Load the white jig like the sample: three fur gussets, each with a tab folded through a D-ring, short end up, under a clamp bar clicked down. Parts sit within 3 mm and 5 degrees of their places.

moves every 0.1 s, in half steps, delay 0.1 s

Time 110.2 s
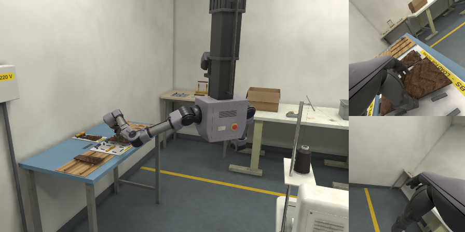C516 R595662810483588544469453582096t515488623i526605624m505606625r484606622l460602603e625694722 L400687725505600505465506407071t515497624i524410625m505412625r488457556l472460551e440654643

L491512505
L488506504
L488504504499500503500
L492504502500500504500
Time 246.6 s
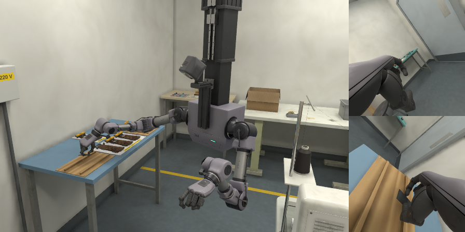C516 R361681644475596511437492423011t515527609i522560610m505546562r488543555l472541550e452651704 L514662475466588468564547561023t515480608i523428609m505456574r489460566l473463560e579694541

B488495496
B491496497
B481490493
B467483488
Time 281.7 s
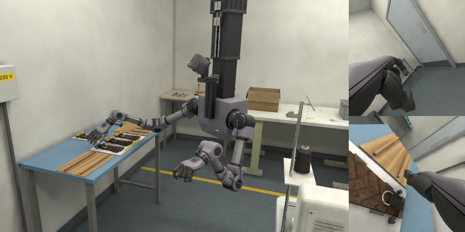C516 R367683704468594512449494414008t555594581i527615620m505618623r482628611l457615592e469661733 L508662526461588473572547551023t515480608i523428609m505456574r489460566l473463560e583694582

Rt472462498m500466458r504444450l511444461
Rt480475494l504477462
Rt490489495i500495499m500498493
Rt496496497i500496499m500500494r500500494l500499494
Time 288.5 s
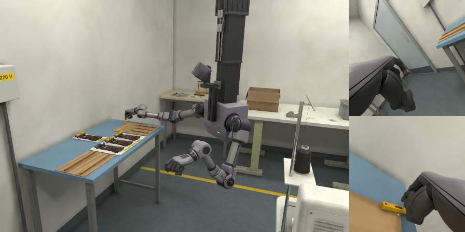C516 R387686855459588524425452545000t521544580i520547625m505544574r489540566l473538559e500664800 L497677570457588480580547538023t515480608i523428609m505456574r489460566l473463560e580709614

R495522503
R500518500
R504512498
R505508497499502498500
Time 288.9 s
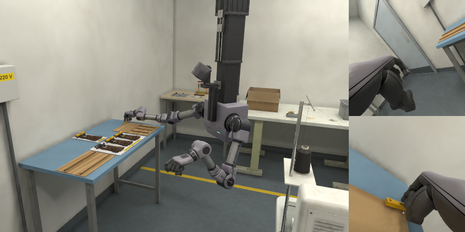C516 R386691856457587526425450545000t521544580i520547625m505544574r489540566l473538559e497665796 L497677571457588480580547538023t515480608i523428609m505456574r489460566l473463560e580709614

R509504495497502495500
R511504492495502494500
R513502491495504494500i500496499
R513502491496504493500
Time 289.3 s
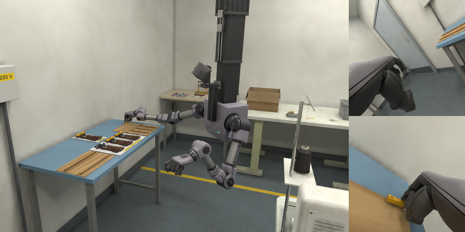C516 R387692855460588524425453547000t521544580i521550626m505544574r489540566l473538559e499666798 L497677571457588480580547538023t515480608i523428609m505456574r489460566l473463560e580709613

R512498489496504493500i500499500
R516498487494504492500
R518498486493506490500
R519498488494506489500
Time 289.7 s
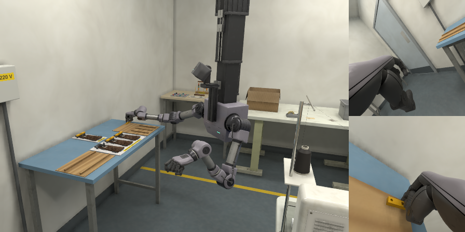C516 R391692852466591523424459551000t521544580i520547624m505544574r489540566l473538559e502666801 L497677571457588480580547538023t515480608i523428609m505456574r489460566l473463560e581709613

R516498487494504492500
R518498486494504492500
R518498486493506490500
R518500486493506490500
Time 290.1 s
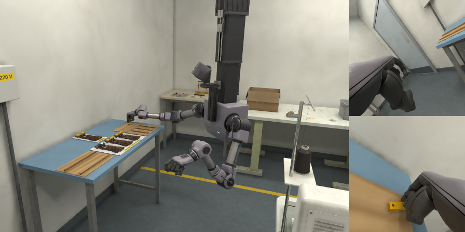C516 R395692849473594520424467556000t521544580i520547624m505544574r489540566l473538559e505665804 L497677570457588480580547538023t515480608i523428609m505456574r489460566l473463560e580709613

R516498487493506490500
R519498488493506490500
R517500489493504490500
R517500489494504492500
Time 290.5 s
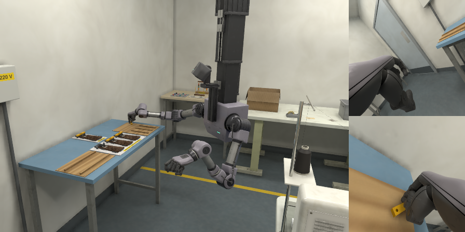C516 R399692846480597515425475561000t521544580i520547624m505544574r489540566l473538559e507663806 L497677570457588480580547538023t515480608i523428609m505456574r489460566l473463560e580709613

R514496488495504494500
R511492490495504494500
R504480495495500496500
R497472499498496496500
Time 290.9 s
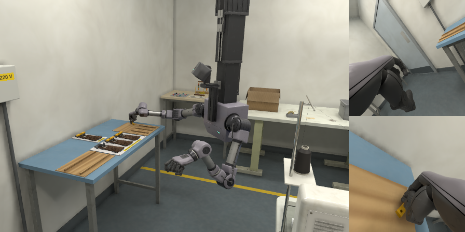C516 R402691844485598512425481564000t521544580i520547624m505544574r489540566l473538559e508661808 L497677571457588480580547538023t515480608i523428609m505456574r489460566l473463560e580709613

R496476497498488496500
R498486492495482496500
R503490492497478495500
R503490492497476495500
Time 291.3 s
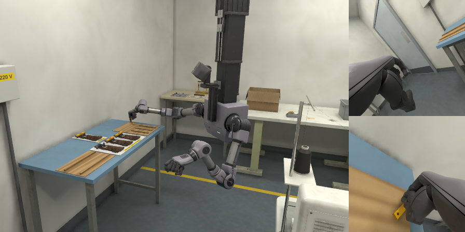C516 R402686843488599509420485558000t521544580i520547624m505544574r489540566l473538559e507658809 L497677571457588480580547538023t515480608i523428609m505456574r489460566l473463560e580709613

R503488492495478494500
R501488493495478494500
R500488491496478493500
R502488490499478494500
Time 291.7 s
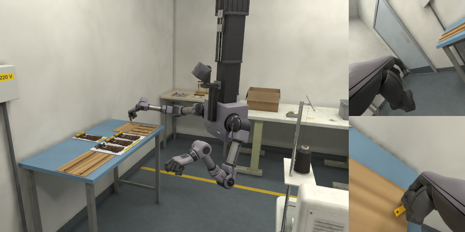C516 R403684841491600504411491544000t521544580i520547624m505544574r489540566l473538559e508653811 L497677571457588480580547538023t515480608i523428609m505456574r489460566l473463560e581709613

R502490490497478495500
R501490493496478493500
R500490491498478492500
R499490489499480494500
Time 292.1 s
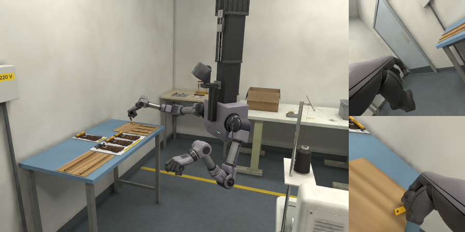C516 R403682839496600501404496528000t521544580i520547624m505544574r489540566l473538559e505653809 L497677571457588480580547538023t515480608i523428609m505456574r489460566l473463560e580709613

R501492493500484496500
R502496495500488496500
hold
hold
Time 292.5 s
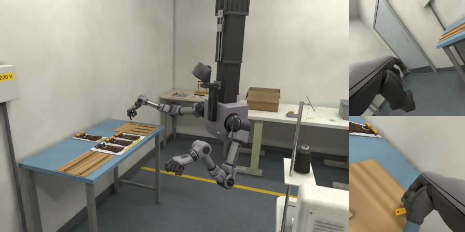C516 R403680837500600500401500516000t521544580i520547624m505544574r489540566l473538559e501652806 L497677571457588480580547538023t515480608i523428609m505456574r489460566l473463560e580709614

R500500500
hold
Ri500501500
Rt500500507i501509502m500500504
Rt498492529i502527505m500502520
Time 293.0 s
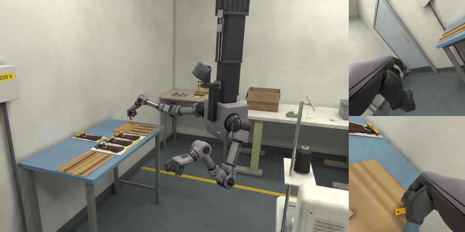C516 R403680837500600500401500515000t521544580i520547624m505544574r489540566l473538559e500652805 L497677571457588480580547538023t515480608i523428609m505456574r489460566l473463560e580709613

Rt496468542i504545503m500523542
Rt495449534i504544499m500554545
Rt496455515i503529496m500553529
Rt498472501i502516496m500536509
